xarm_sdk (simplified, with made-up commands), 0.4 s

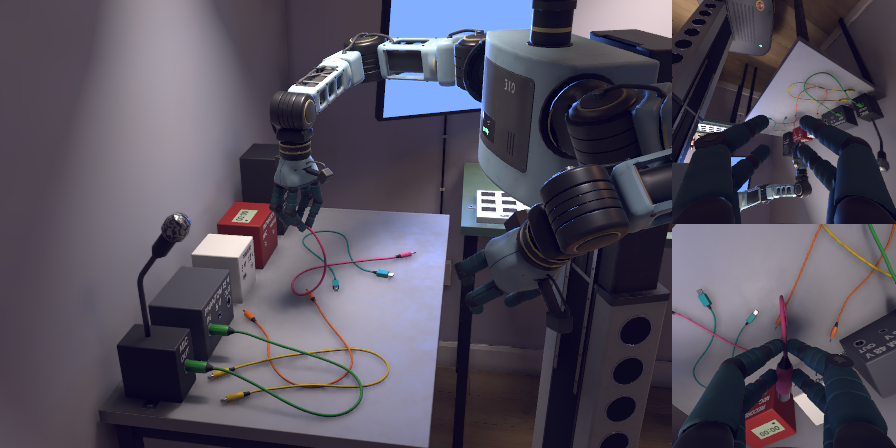R 432 -212 177, -1 -1 -100, 80 60 -2, 0, tips 18 -7 132, 19 10 132, -19 14 130, -19 -13 130. L 248 313 294, 11 -66 -74, 99 17 0, 31, tips 19 24 131, 19 -23 131, -19 -23 131, -19 24 131. Base. Camera 549 1014 717, -14 -90 -41, -99 16 -2
right.set_servo_cartesian([431.9, -211.9, 177.2, -179.1, 0.1, 126.6])
right.set_gripper_position(2)
right.move_thumb(18.5, -6.8, 131.8)
right.move_index(18.6, 9.6, 131.9)
right.move_middle(-18.6, 14.3, 130.2)
right.move_ring(-18.6, -13.5, 130.1)
left.set_servo_cartesian([248.3, 312.8, 294.4, 179.9, 41.9, 99.5])
left.set_gripper_position(234)
left.move_thumb(18.6, 23.5, 130.8)
left.move_index(18.6, -23.4, 130.8)
left.move_middle(-18.6, -23.2, 130.7)
left.move_ring(-18.6, 23.5, 131.0)
base.move(0.0, 0.0, 0.0)

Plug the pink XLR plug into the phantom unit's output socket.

right.set_servo_cartesian([497.9, -122.3, 83.3, -179.8, 0.2, 160.5])
right.set_gripper_position(0)
right.move_thumb(18.4, 20.8, 114.0)
right.move_index(18.6, -29.1, 103.0)
right.move_middle(-18.6, -20.6, 107.2)
right.move_ring(-18.6, 21.1, 107.3)
left.set_servo_cartesian([248.3, 313.4, 294.2, 179.8, 41.9, 99.4])
left.move_thumb(18.5, 23.5, 130.8)
left.move_index(18.6, -24.2, 130.7)
left.move_middle(-18.6, -24.0, 130.7)
left.move_ring(-18.6, 24.3, 130.7)
